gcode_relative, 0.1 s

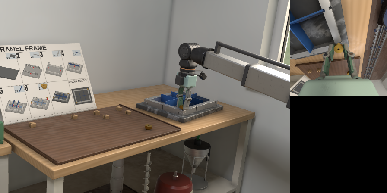R 839 -30 69, 0 0 -100, -99 14 0, 27. Base. Camera -150 1242 521, 67 -70 -26, -70 -70 9

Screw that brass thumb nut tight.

G91 G1 X0.0 Y0.0 Z0.0 A0.0 B0.0 C-11.8 S0.0
